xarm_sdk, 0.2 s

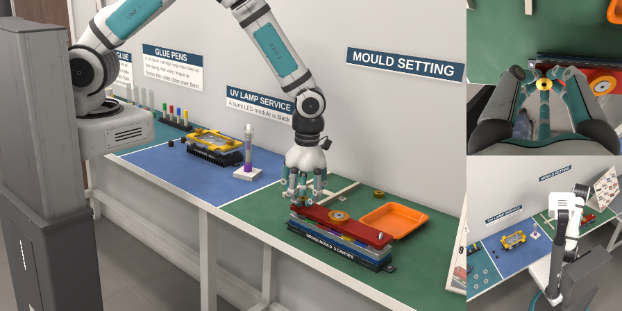R 403 -396 87, 0 0 -100, -75 -66 0, 24, tips 0 -20 147, 19 -6 147, 12 16 147, -11 17 147, -19 -6 147. Base. Camera -470 -1050 633, 64 67 -37, 72 -69 1
arm.set_servo_cartesian([403.5, -396.0, 87.4, -179.9, -0.1, -49.0])
arm.set_gripper_position(130)
arm.move_thumb(0.0, -20.1, 146.7)
arm.move_index(19.1, -6.2, 146.6)
arm.move_middle(12.2, 15.6, 146.7)
arm.move_ring(-11.1, 17.1, 146.8)
arm.move_little(-19.2, -6.2, 147.1)
base.move(0.0, 0.0, 0.0)

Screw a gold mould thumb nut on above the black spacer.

arm.set_servo_cartesian([402.3, -396.2, 87.5, -180.0, -0.1, -74.5])
arm.set_gripper_position(51)
arm.move_thumb(0.0, -10.2, 141.9)
arm.move_index(7.0, -2.4, 140.3)
arm.move_middle(3.4, 5.3, 140.2)
arm.move_ring(-5.7, 4.6, 139.9)
arm.move_little(-6.0, -1.0, 140.0)
